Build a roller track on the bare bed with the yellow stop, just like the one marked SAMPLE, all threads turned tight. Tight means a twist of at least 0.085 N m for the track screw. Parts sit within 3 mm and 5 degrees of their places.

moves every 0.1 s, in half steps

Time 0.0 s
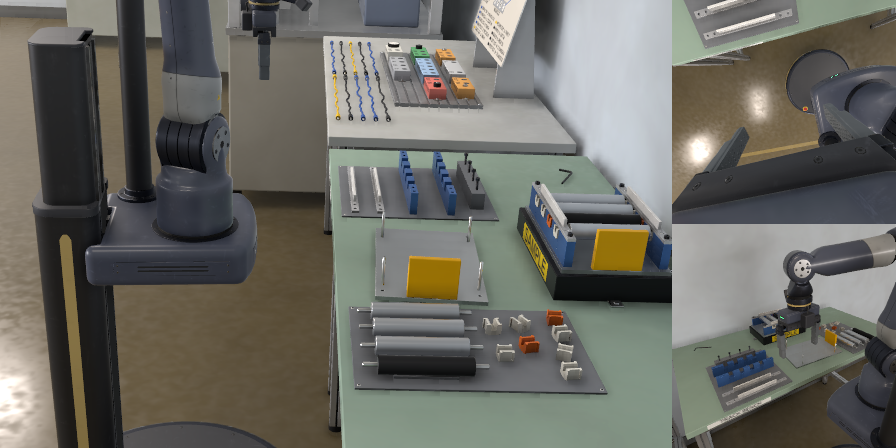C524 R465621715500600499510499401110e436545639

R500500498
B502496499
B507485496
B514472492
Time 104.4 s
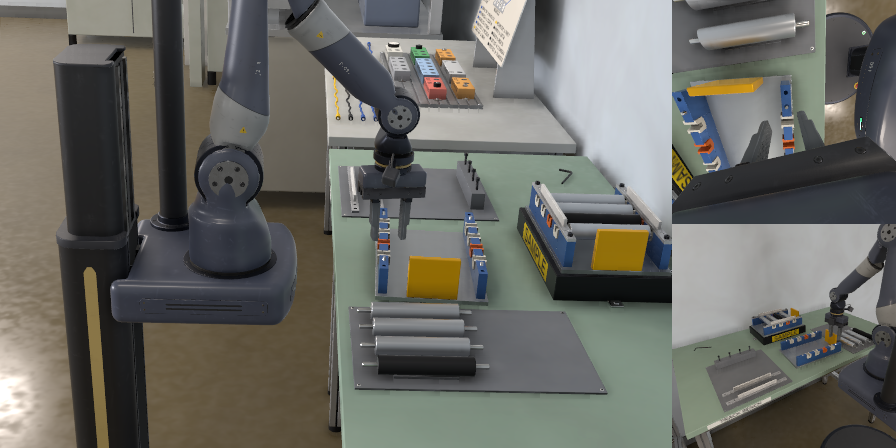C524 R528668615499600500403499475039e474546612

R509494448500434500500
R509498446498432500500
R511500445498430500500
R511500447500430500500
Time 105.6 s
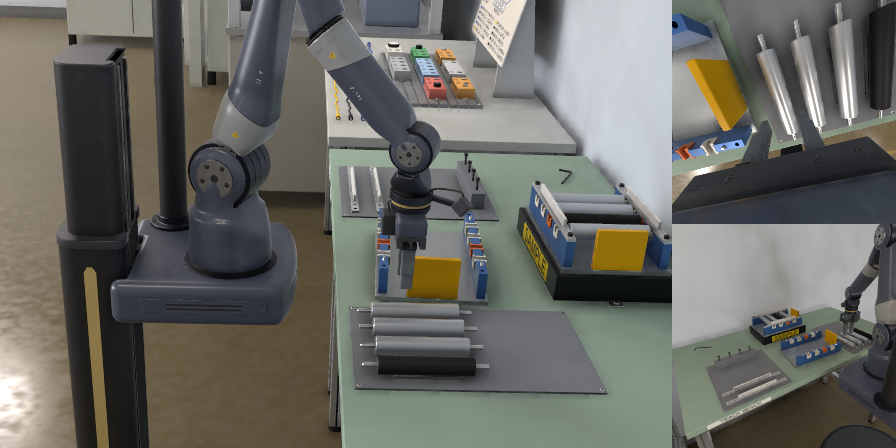C524 R534675586499600501502501400039e486549602

R500516498
hold
R498500500
hold
hold
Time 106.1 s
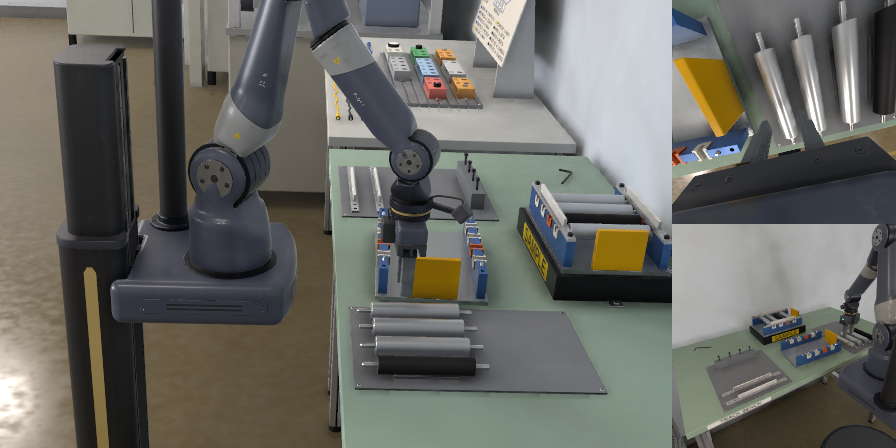C524 R534677586499600500503500400039e488550601

hold
R500508500
R498518500
R498530502
R498538502
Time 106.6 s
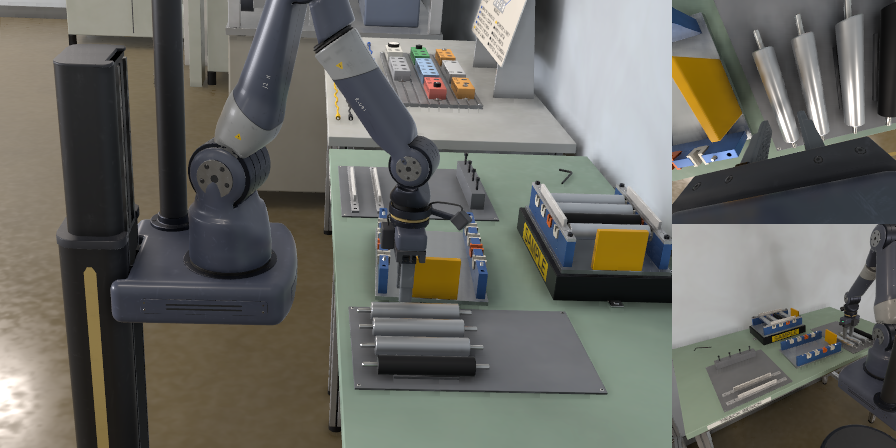C524 R534681586499600500503500400039e492551600

R498542500
R498540500
R500528500
R500518500
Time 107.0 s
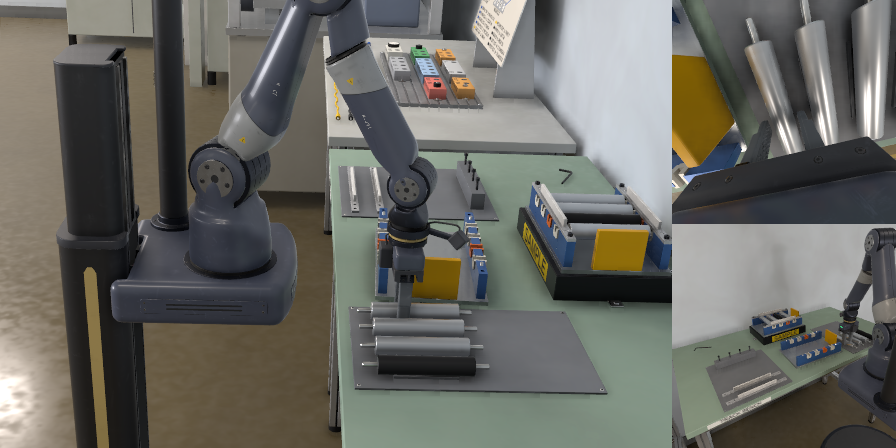C524 R534689586499600500503500400039e499555598

R500508498
R500502498
hold
R498500500500500500461
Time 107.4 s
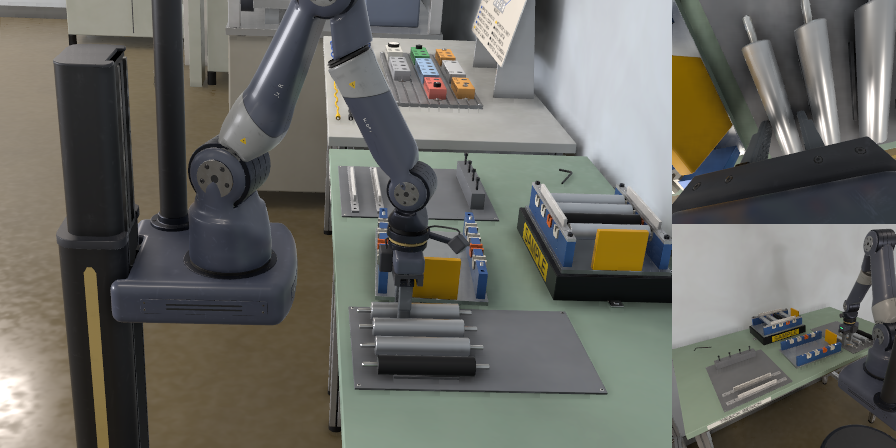C524 R534690586499600500503500400039e500555597

hold
hold
hold
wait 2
R500488500
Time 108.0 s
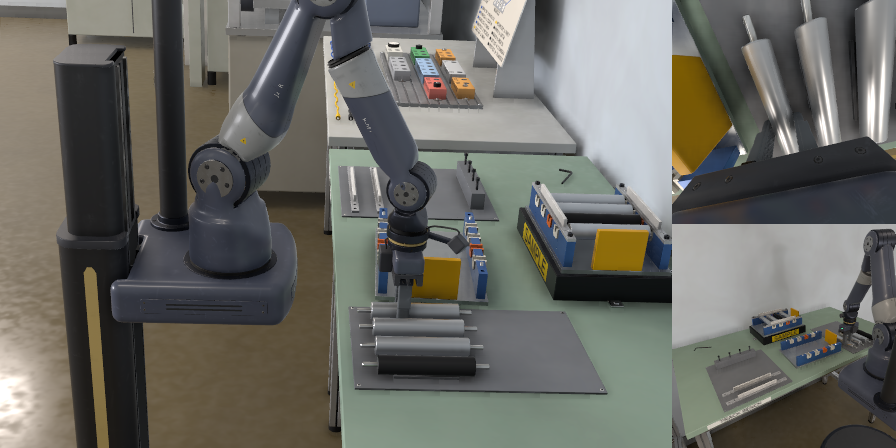C524 R534690586499600500503500400029e500555597

R500472500
R500446502
R499424506
R504412522
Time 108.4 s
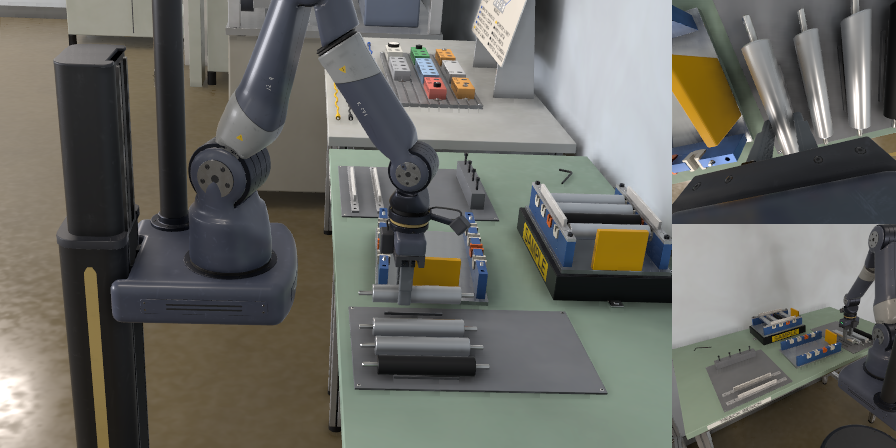C524 R534680586499600500503500400029e490550601

R505416542502502498500
R510436567
R513458587502502498500
R516480601502502498500
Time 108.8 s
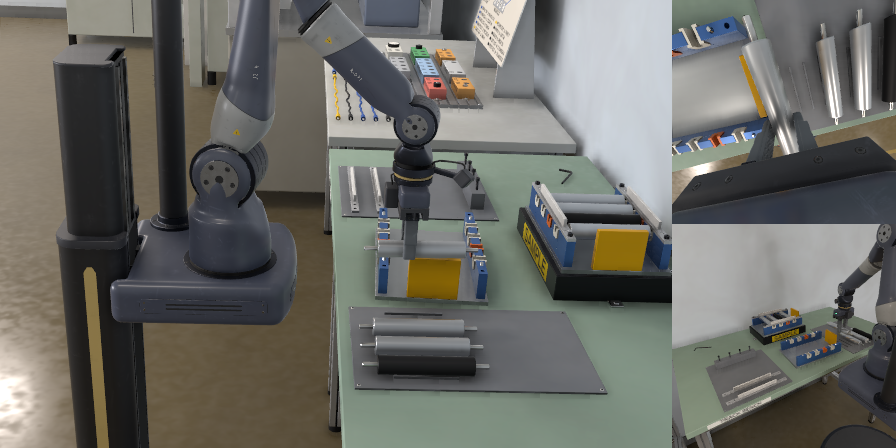C524 R536666600500600499502499400029e478546608

R515494605501502496500
R515500605501504496500
R515500605
R517500605502502498500
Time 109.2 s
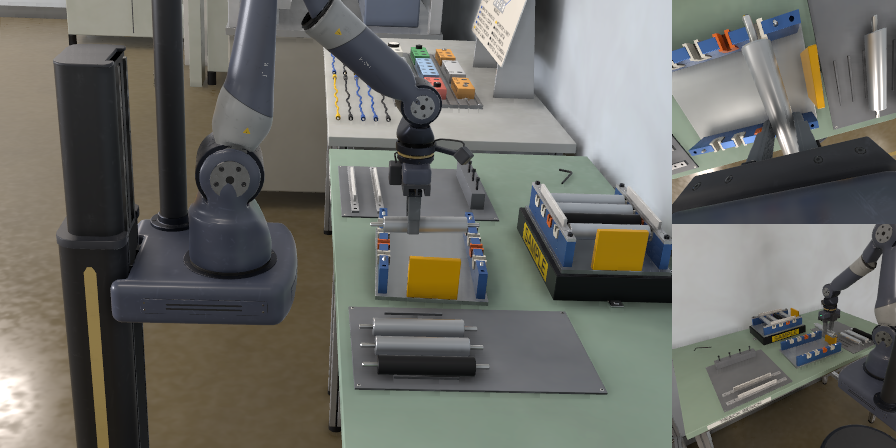C524 R539665622502600499500499400029e479547614

R517500605501502496500
R515500605501504496500
R514502603
R515506597502502498500
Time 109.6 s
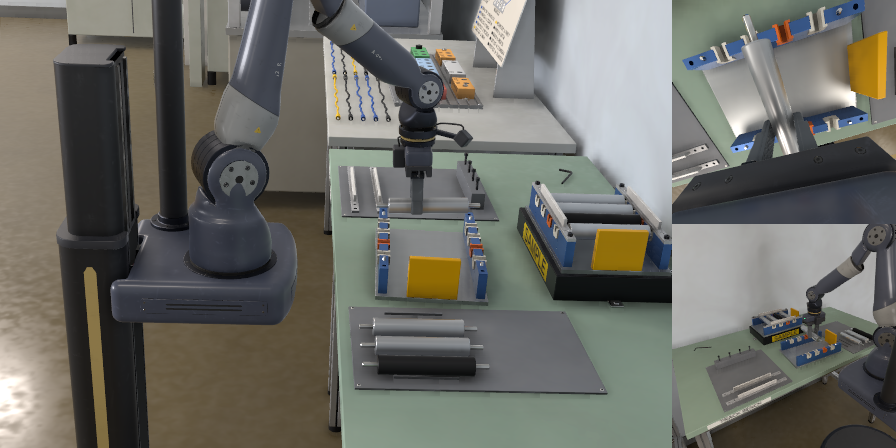C524 R543665644504600498498498400029e484548621

R513514585502502498500
R508528557502502498500
R506538532
R504538513
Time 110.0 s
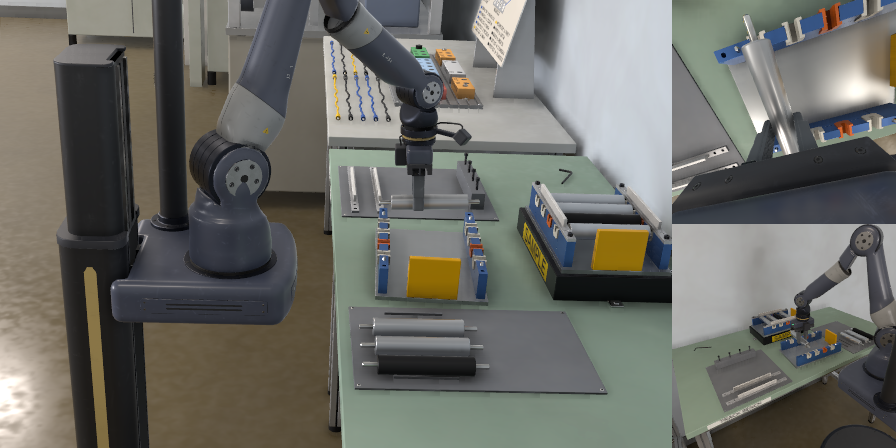C524 R545671658505600498496499400029e491552629

R501528504
R500514498
hold
R500498498
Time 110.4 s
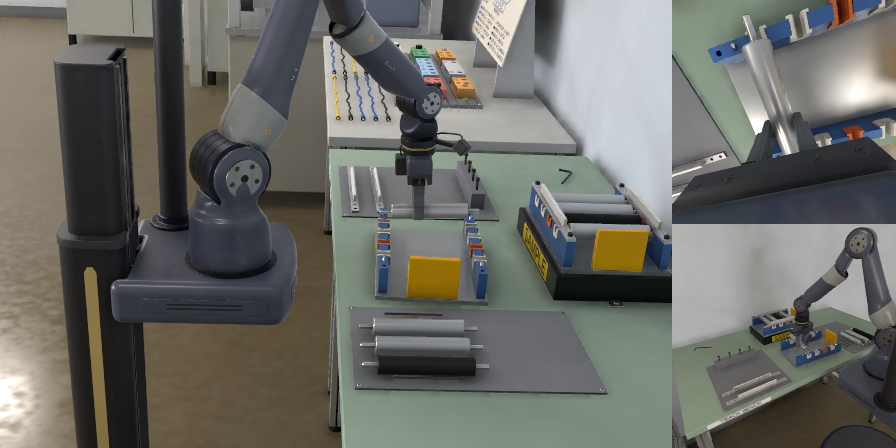C524 R545675659506600499496499400029e493553631

hold
R498498498
R498502498502500498500
R498508498
R498510498
